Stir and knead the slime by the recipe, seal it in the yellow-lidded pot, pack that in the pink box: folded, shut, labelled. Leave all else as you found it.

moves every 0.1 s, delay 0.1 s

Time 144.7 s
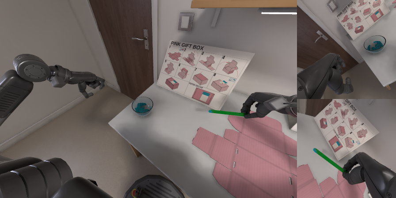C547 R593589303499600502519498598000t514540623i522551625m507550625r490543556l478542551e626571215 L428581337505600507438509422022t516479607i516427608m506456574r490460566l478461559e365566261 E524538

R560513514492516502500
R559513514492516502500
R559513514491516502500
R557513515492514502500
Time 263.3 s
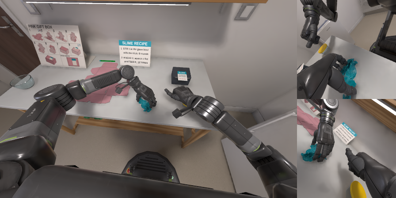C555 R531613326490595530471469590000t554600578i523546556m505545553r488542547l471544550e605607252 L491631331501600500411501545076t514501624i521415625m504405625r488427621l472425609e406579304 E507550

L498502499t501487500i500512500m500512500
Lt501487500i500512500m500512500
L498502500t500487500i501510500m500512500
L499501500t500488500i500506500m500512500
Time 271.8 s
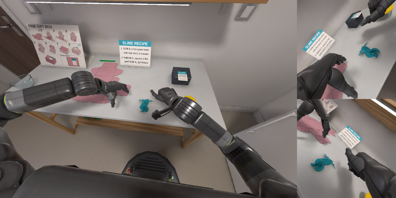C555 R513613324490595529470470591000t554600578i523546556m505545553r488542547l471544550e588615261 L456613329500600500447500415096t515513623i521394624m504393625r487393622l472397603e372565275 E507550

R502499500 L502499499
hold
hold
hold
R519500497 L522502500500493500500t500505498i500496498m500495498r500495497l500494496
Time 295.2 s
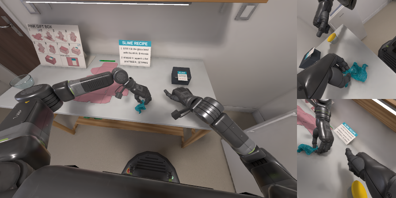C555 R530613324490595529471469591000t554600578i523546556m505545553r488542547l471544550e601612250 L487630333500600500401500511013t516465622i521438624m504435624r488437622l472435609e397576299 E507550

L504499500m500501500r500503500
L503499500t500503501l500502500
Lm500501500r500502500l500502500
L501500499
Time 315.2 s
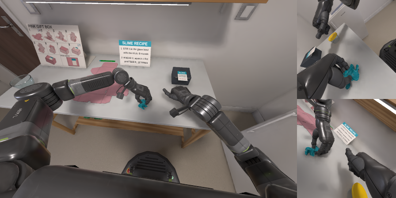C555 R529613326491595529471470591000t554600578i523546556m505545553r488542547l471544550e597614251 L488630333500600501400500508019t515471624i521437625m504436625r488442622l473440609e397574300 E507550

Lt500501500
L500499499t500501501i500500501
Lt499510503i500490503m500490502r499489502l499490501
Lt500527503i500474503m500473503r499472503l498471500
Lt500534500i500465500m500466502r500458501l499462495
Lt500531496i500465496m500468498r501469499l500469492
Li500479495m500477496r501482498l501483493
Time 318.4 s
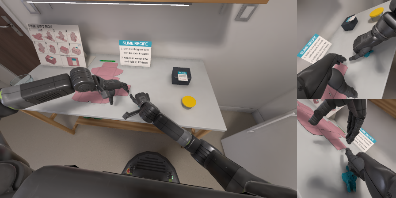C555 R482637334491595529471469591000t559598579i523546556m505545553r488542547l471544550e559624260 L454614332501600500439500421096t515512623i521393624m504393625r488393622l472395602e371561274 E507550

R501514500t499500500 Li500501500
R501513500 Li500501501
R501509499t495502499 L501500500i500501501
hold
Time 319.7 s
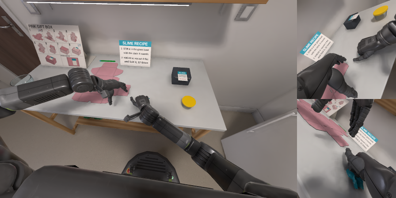C555 R481641334491595530470468590000t554600578i523546556m505544553r488542547l471544550e559625258 L453614333501600500440500420096t515512623i521394624m504393625r488393622l472395602e371561274 E507550

L501499500
hold
hold
hold
hold
hold
L501499500
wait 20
R502507499498500504500
R502508499497500507500
R502509499497500508500
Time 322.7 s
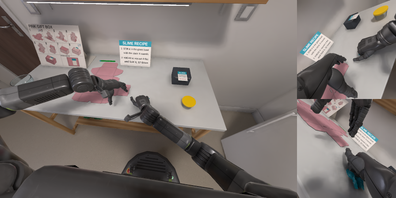C554 R481641334486595529472468590000t554600578i523546556m505544553r488542546l471544550e560625258 L453614333501600500440500420096t515512623i521394624m504393625r488393622l472395602e371561274 E507550

R502511499496500508500
hold
hold
R502512499498501501500
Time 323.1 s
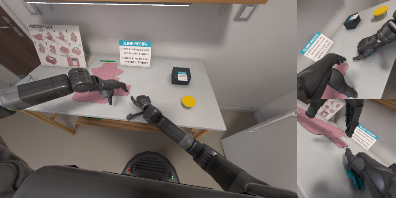C554 R481641334480594527473468591000t554600578i523546556m505544553r488542546l471544550e561626257 L453614333501600500440500420096t515512623i521394624m504393625r488393622l472395602e371561274 E507550

hold
hold
hold
R502500499
R503490497e503498504
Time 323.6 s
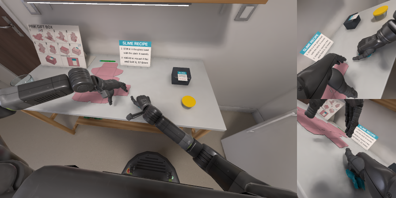C554 R481640334480594527474468591000t554600578i523546556m505544553r488542546l471544550e560626257 L453614333501600500440500420096t515512623i521394624m504393625r488393622l472395602e371561274 E507550

R505484489
R508484481
R507495483
R504505491
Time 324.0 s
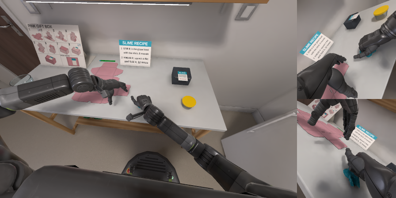C555 R483635328479594526474469592000t554600578i523546556m505545553r488542547l471544550e563626255 L453614332501600500440500420096t515512623i521394624m504393625r488393622l472395602e371561273 E507550

R501512497
R500514499
R501515500
R501516499
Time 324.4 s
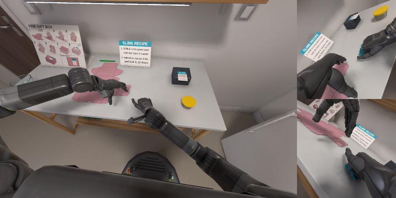C555 R483639327479594527474468591000t554600578i523546556m505545553r488542547l471544550e564627252 L453614333501600500440500420096t515512623i521394624m504393625r488393622l472395602e371561274 E507550

R502515499
hold
hold
R502509499
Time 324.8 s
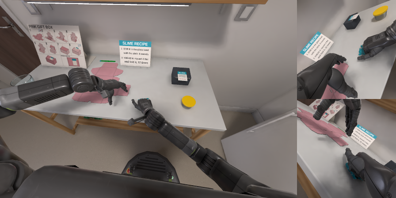C554 R483640328479594528474467591000t554600578i523546556m505544553r488542546l471544550e563627253 L453614333501600500440500420096t515512623i521394624m504393625r488393622l472395602e371561274 E507550

R502491499
R504470500e500494514
R513456501e506491518
R524457500
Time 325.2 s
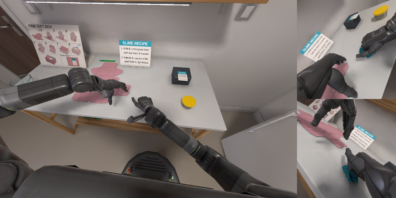C555 R485630327479594526474469592000t554600578i523546556m505545553r488542547l471544550e564625256 L453614332501600500440500420096t515512623i521394624m504393625r488393622l472395602e371561273 E507550

R536465499t500501500
R544470499
R549473500
R546475500
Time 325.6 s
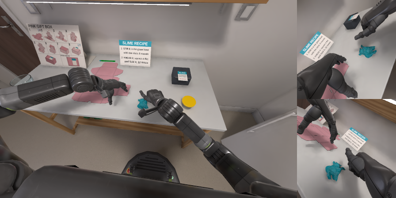C555 R502617327479594526474469592000t554600578i523546556m505545553r488542547l471544550e576622258 L453613333501600500440500420096t515512623i521394624m504393625r488393622l472395602e371561274 E507550

R529484500
R511493500
hold
hold
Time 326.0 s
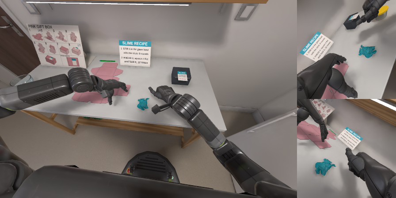C555 R509613327479594526474469592000t554600578i523546556m505545553r488542547l471544550e581620258 L453614332501600500440500420096t515512623i521394624m504393625r488393622l472395602e370561273 E507550

hold
hold
R502500500
R502500500
hold
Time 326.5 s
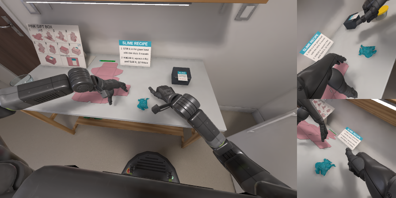C555 R509614328479594526474469592000t554600578i523546556m505545553r488542547l471544550e581620258 L453614332501600500440500420096t515512623i521394624m504393625r488393622l472395602e370561273 E507550

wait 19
R519499497500508500500e509500493 L523502497500491501500t500499501i500502501m500502500r500502500l500501501e513505521
R538499495500516500500 L545504496500482501500t500504498i500497498m500497498r500496498l500496497e529514542
R548500495500520500500 L558504495501477501500t501509495i500487493m500491495r500491495l501495496e544520554
R544500496500519500500 L557504495501477501500t500510495i500489494m500490495r500490495l500493495
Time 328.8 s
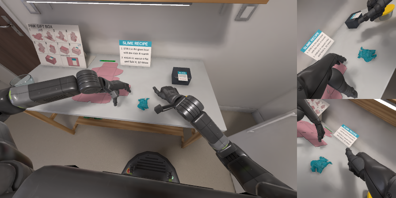C555 R519613327483594529488469594000t554600578i523546556m505545553r488542547l471544550e586620253 L465615332500600499454500411096t515513622i521394624m504393624r487392621l472394601e381566288 E507550

R527500497500512500500 L554505495501477500500i500494496l500494495
R510499498500505500500 L550507496500478500500l499496497
L536513497500484500500
R499499500 L521520497500492500500e529514512
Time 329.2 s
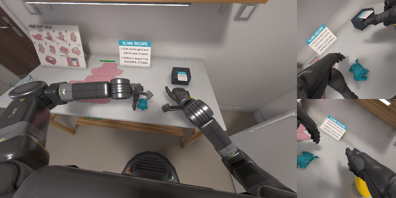C555 R528614326487594531502469595000t554600578i523546556m505545553r488542547l471544550e587621250 L486618330500600500484500401096t515522618i521385619m504384620r487384616l472387596e404575304 E507550

L508526498501497500500e511512502
L502527499
L500518499500500500500
hold
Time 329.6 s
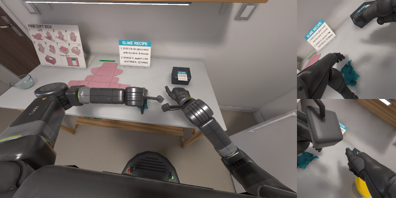C555 R528613326487594531502469595000t554600578i523546556m505545553r488542547l471544550e587620250 L489628330500600500489500401096t515522618i521385618m504384620r487384616l472387596e407580303 E507550

hold
hold
hold
L499499499
R499499499
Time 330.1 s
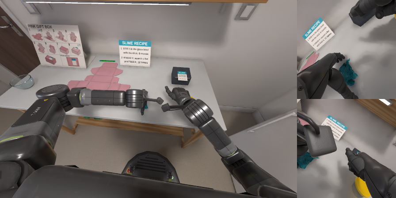C555 R528613326487594531502469595000t554600578i523546556m505545553r488542547l471544550e587620250 L489629329500600500488500401096t515522618i521385618m504384620r487384616l472387596e407580303 E507550

L499499499
hold
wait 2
L500504499t500492504i500504503m500506503r500506504l500506505
L500509499t500487506i500509506m500511506r500512505l500511508
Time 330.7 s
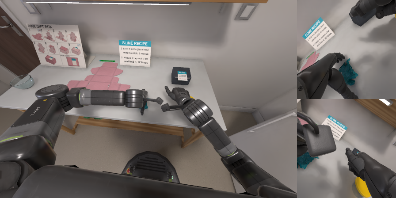C555 R528613326487594531502469595000t554600578i523546556m505545553r488542547l471544550e587621250 L489629329500600500488500401096t515522618i521385619m504384620r487384616l472387596e406580303 E507550

L500507499t500487506i500511506m500512505r500513505
Lt500489504i500513505m500511503r500512502l501509505
L500501499t500490501i500514502m500512501r500510501l501508504
L501500500i500510500m500511501r500512500l500508504
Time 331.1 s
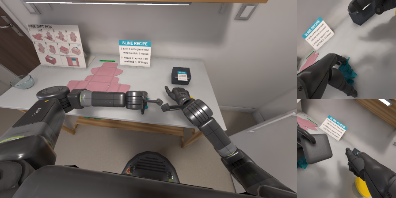C555 R528613326487594531502469595000t554600578i523546556m505545553r488542547l471544550e587621250 L489631330500600501488501401096t515509624i521400626m504393624r488399622l472400604e406581303 E507550

L501500500t500494500i500507499m500510501r500512500l500502501
L502499500t500492500i500509499m500512501r500511500l500502501
L502498500t500488500i500512500m500513501r500512500l500506502
L502498500t500488500i500512500m500513500r500512500l500511502
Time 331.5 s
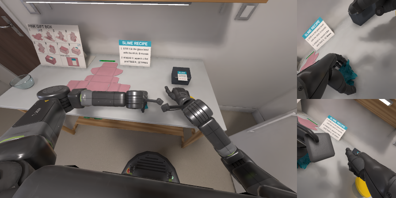C555 R528613326487594531502469595000t554600578i523546556m505545553r488542547l471544550e587621250 L490630330500600501488501401076t515499624i521411625m504406625r488413622l473405607e407581303 E507550

L502498501t500488500i500513500m500512500r500512500l500511502
Lt500489500i500512500m500512500r500510500l500511500
L502498501t500489500i500505500m500512500r500505500l500512500
Lt500490500i500505500m500510500r500504500
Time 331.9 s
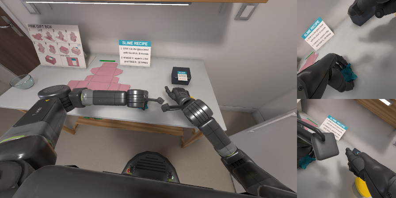C555 R528613326487594531502469595000t554600578i523546556m505545553r488542547l471544550e587621250 L490630330500600500488500401047t515485624i521426625m504421625r488427622l473420609e408580304 E507550

L502499501t500497500i500503500m500505500
Lt500497500m500504500
L502499501t501496499m500502499r500503500l500503500
L502499501t501484497i500507499m500505499r500505500l500505500
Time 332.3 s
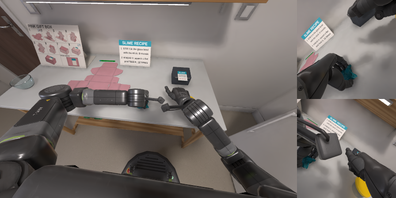C555 R528613326487594531502469595000t554600578i523546556m505545553r488542547l471544550e587621250 L491630331500600500488500401038t515481625i521429625m504428626r488429622l473427609e409580304 E507550

Lt502474493i500513497m500507498l500505500
L501500501r500504500l500504500
L501500501t501488497m500505499r500504500l500504500
L502500501t500498500i500503500r500505500l500504500
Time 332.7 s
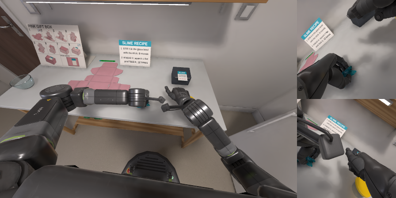C555 R528613326487594531502469595000t554600578i523546556m505545553r488542547l471544550e587621250 L491630332500600500488500401011t516462620i521438624m504434624r488434622l473432609e409581304 E507550

L502500501t500504502i500500501m500502501l500504500
L502500501t500504502r500504500l500503500
Lt500504502l500503500
L501500500t500503501m500501500r500503499
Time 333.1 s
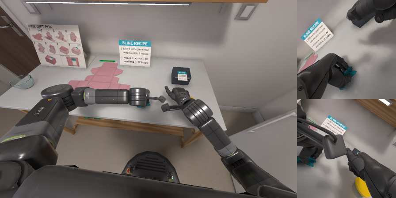C555 R528613326487594531502469595000t554600578i523546556m505545553r488542547l471544550e587621250 L492630332500600500488500401015t516467623i521438625m504436625r487439622l473437609e410581305 E507550

L502500501l500502500
Lt500502500i500500501m500501500
hold
Li500499500r500501500
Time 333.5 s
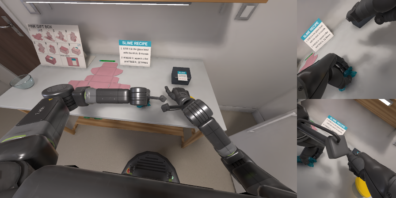C555 R528613326487594531502469595000t554600578i523546556m505545553r488542547l471544550e587621250 L493630333500600500488500401018t515471623i521438625m504437625r487440621l473439609e410581305 E507550

Lt500500501
Lt500500501
Lt500501501m500499501
Lt500510502i500490503m500490502r500489503l498490502
Lt500528502i500474503m500473503r500475504l498471500
Lt500537499i500465500m500467501r500461501l499465496
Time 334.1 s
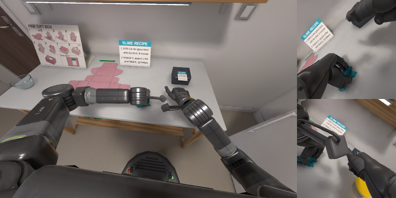C555 R528613326487594531502469595000t554600578i523546556m505545553r488542547l471544550e587621250 L493630333500600500488500401029t515476625i521432627m504432626r487436623l471434611e410581305 E507550

L500500500t500530497i500466496m500467498r500463497
Lt500517496i500480496m500474496l502486495
Lm500481496l501490495
Lm500495499
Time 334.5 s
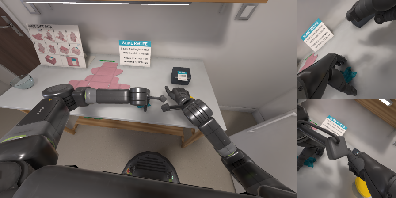C555 R528613326487594531502469595000t554600578i523546556m505545553r488542547l471544550e587621250 L493630333500600500488500401096t515510623i521394624m504393625r487395622l472401605e410581305 E507550

Lm500502501
Lm500505501
hold
Lm500502500
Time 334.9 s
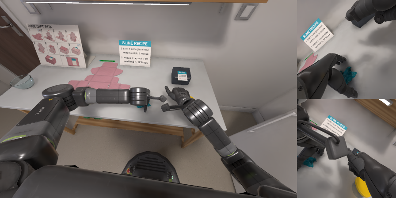C555 R528613326487594531502469595000t554600578i523546556m505545553r488542547l471544550e587621250 L493630333500600500488500401096t515512623i521394624m504393625r487394621l472397603e410581305 E507550

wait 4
L500496499500501500500
L497478499500502500500
R496500500 L491461500500505500500e487477502
R479505503 L481466501500515500500e469473493
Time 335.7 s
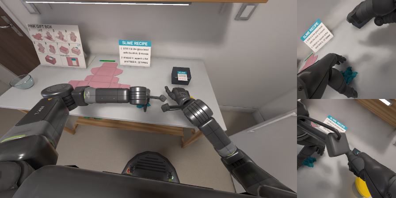C555 R528613326487594531502469595000t554600578i523546556m505545553r488542547l471544550e586621250 L492625333500600500486500401096t515512623i521394624m504394625r487394621l472397603e408576305 E507550

R460512507 L471481502500526500500
R448515509 L463492503500532500500
R447515509500500499500 L461494503500533499500
R448515509e460503514 L461494503499533499500
